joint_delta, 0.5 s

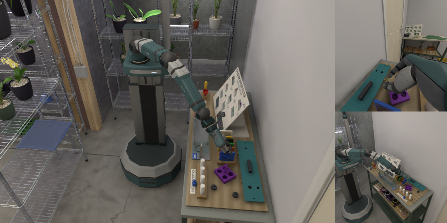R joints -40 78 50 -3 55, 671 560 164, 3 67 -74, 100 -2 2, 7, tips 15 31 124, 16 62 125, 6 43 74. Torso joints 800. Base. Camera 1674 341 1236, -77 -8 -63, -8 100 -3

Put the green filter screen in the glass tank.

R493574386528520501t500500500i500501500m500500500 B500500500
